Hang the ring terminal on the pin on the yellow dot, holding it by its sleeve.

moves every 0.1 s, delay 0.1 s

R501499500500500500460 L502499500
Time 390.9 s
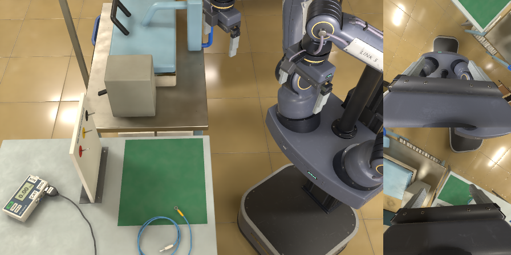C553 R520693472500600500558500418110e578662517 L567686414500600500442500582110e637658397

R500504494500497500460
R497513485500493500460 L501500500
R493522474500487500500
R490529467500483500500
R488534461500480500460
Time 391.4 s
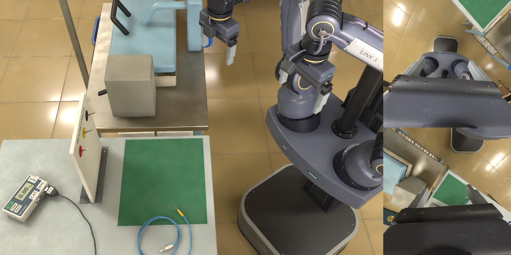C553 R518699465500600500568500427088e575662515 L568686414500600500442500582110e637658397

R487536459499479501460
R487538457499478501460
R487538457500478500470
R487539456500477500500
R487538456499478501500
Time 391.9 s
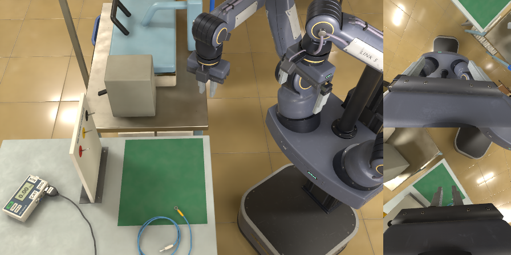C553 R511719443501600501590500457022e560664506 L567686414500600500442500582110e637658397

R487538456499478501500
R486538456499477501500
R486539456499477500500
R486538457500478500500
R486539456500478501500
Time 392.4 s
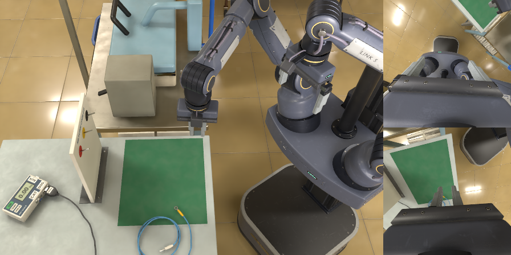C553 R504739420501600500600499497022e542671491 L567686414500600500442500582110e637658397

R486537457499478501500
R486538456499478501500
R486539456499478501500
R487539459499479501500
R488540462500479500500
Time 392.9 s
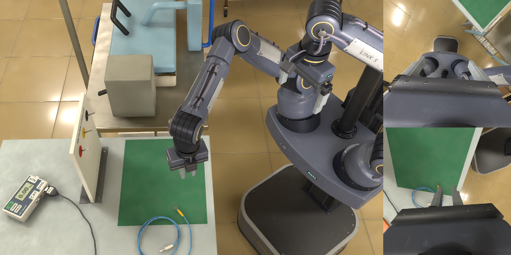C553 R497760398500600500594500535022e529686470 L567686414500600500442500582110e637658397

R490541468500481500500
R492538476499485501500
R494533485499489501500e492526485
R497529491499492501500e492522491
R498524496500494501500
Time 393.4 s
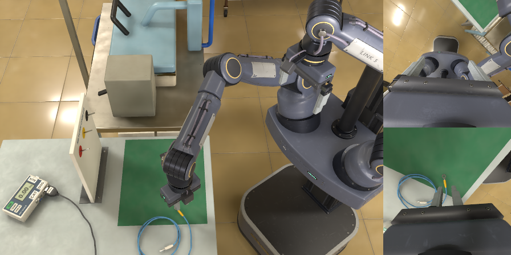C553 R492780384501600500580499560022e523703455 L568686414500600500442500582110e637658397

R499519497500495501500
R500512498
hold
hold
R500499501
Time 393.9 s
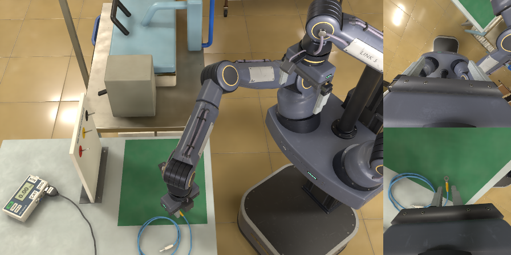C553 R492787383500600500577500564022e522708453 L568686414500600500442500582110e637658397

hold
R500501500
R501503500500501500500
R501504501
R501505501
R501505501
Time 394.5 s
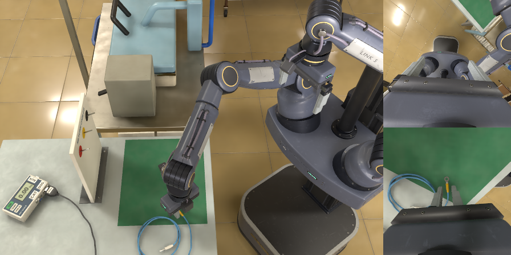C553 R492788383500600500577500564022e521709452 L568686414500600500442500582110e637658397

R501505500
R501505500
R501505500
R501499500
hold
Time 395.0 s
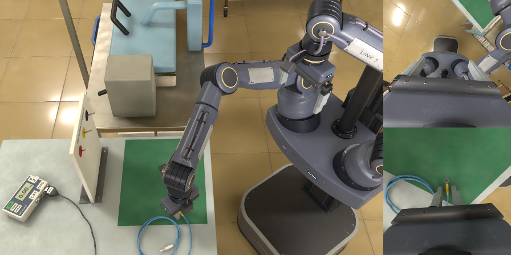C553 R492790383500600500577500564022e521710452 L568686414500600500442500582110e637658397

hold
R501499501
hold
hold
R501499501500500500478
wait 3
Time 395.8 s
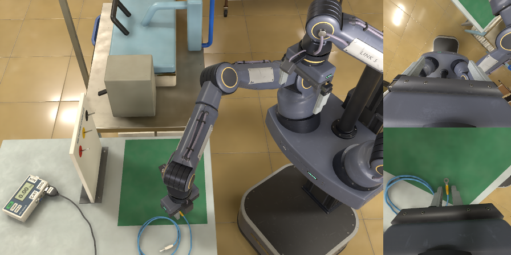C553 R492790383500600500577500564022e521710452 L568686414500600500442500582110e637658397

hold
hold
R501498500
R501492500
R501482500
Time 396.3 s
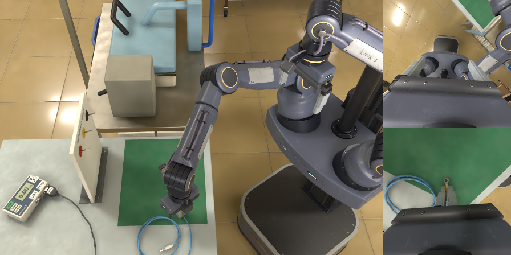C553 R492790383500600500577500564006e521710452 L568686414500600500442500582110e637658397

R500469500
R500461501
R501472501
R501487500
hold
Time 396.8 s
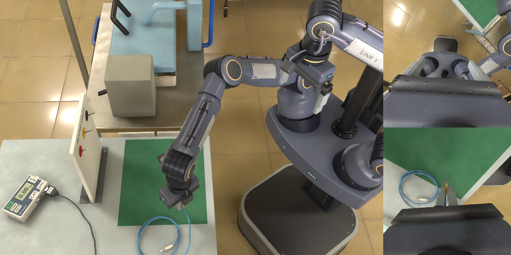C553 R492776383500600500577500564006e523704453 L568686414500600500442500582110e637658397

hold
R501500501
hold
R498496504500499502500
R491490509500495506500
R482483515500491511500
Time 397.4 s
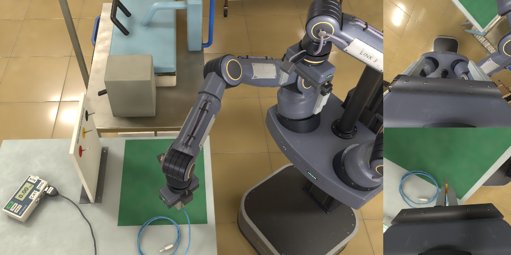C553 R491776384498600500576501565006e524704453 L567686414500600500442500582110e637658397

R475476521501488515500
R471471525502486519500
R469468527503484521500
R467467528505483522500
R467466528507484522500e509479524
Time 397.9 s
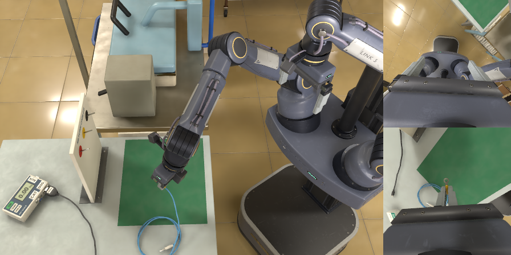C553 R476763395468595499555520581006e527692464 L568686414500600500442500582110e637658397

R467466528508485522500
R468466527508486521500
R468466528509486521500
R467464529511486522500
R469465528512488522500
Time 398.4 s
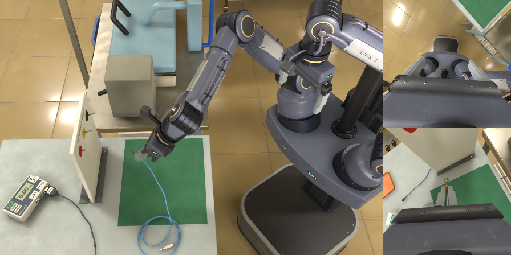C553 R459746409435576498523522595006e532681476 L567686414500600500442500582110e637658397

R470466526512489521500
R473471522511491519500
R476480517510493516500
R479490510508494513500
R481498504507495511500
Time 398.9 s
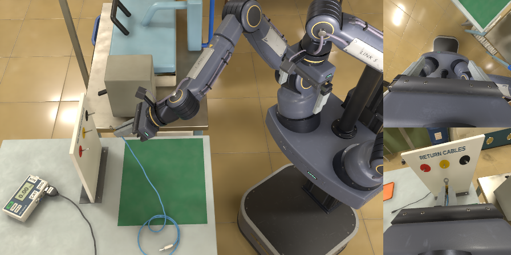C553 R444732420414551498501506600006e536676483 L568686414500600500442500582110e637658397

R486502501505497508500
R493502500
hold
hold
hold
hold
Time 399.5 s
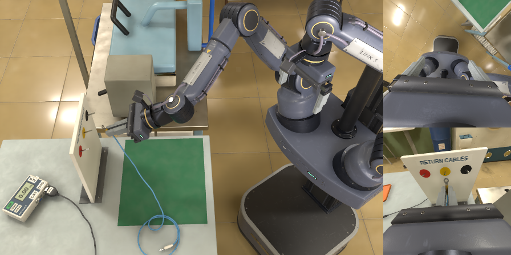C553 R439732421410543497497500600006e535678481 L567686414500600500442500582110e637658397

hold
R502498500
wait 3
R495500499500500501500
R489501498
R487502498
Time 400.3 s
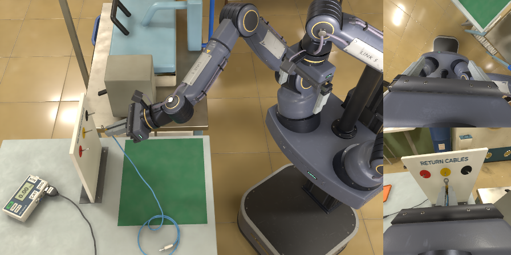C553 R437732420409542497497500600006e535678481 L568686414500600500442500582110e637658397

R489501499
R491501500
R493502500
R496501500
hold
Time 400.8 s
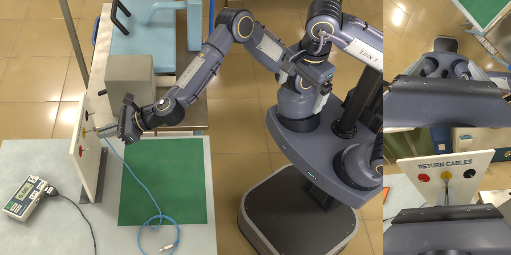C553 R432734420409542497497500600006e532681478 L567686414500600500442500582110e637658397

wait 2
R501499500
R500499500
R498500500
R497501500
R496502500e494506501
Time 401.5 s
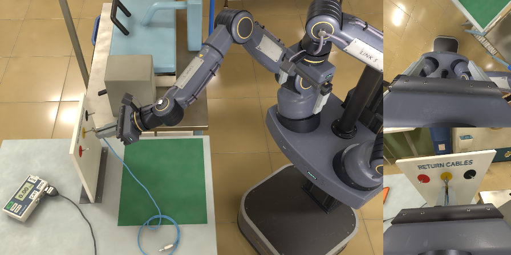C553 R431734419409542497497500600006e531682478 L567686414500600500442500582110e637658397

R496502500
R496501501
R496501500
R496501500
R496502500
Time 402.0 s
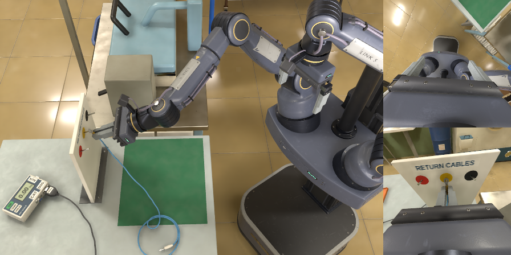C553 R428735419409542497497501600006e529684478 L567686414500600500442500582110e637658397

R496501500
R496501500
R497501500
hold
hold
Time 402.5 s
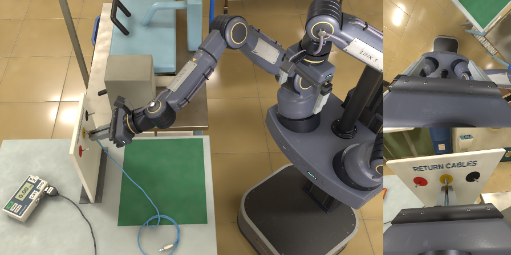C553 R426737419409542497497500600006e527686477 L567686414500600500442500582110e637658397

hold
R501499500500499500530
hold
hold
hold
hold
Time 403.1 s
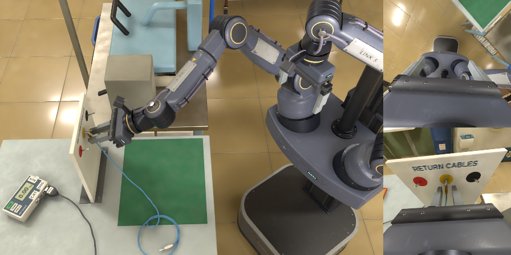C553 R425737419410542496496500600031e527686477 L567686414500600500442500582110e637658397

hold
R505497500
R511494500
R521489500
R532484501
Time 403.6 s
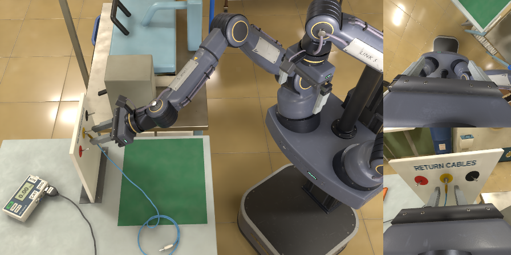C553 R428736419410542496496500600036e528684478 L567686414501600500442500582110e637658397

R539481501501500501540
R542480501500501500540
R539482501500501500540
R531485501500500500540
R521490501500500500540
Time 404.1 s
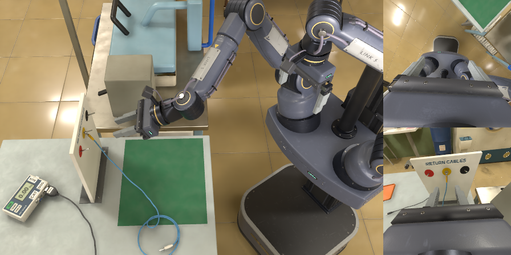C553 R447727420409542497497500600047e538674483 L568686414501600500442500582110e637658397

R510495500500500500526
hold
hold
hold
hold
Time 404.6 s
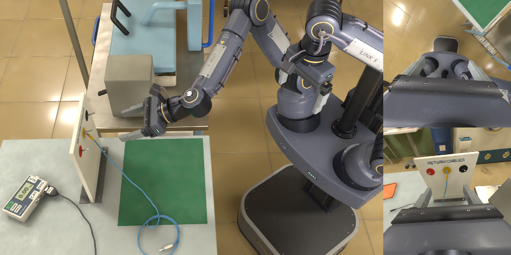C553 R450725420409542497496500600080e541672485 L567686414501600500442500582110e637658397

hold
hold
hold
hold
hold
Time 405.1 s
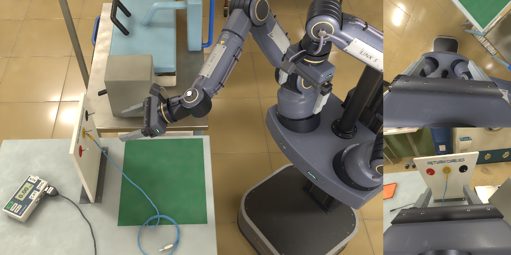C553 R450725420409542497496500600080e541672485 L567686414500600500442500582110e637658397

done
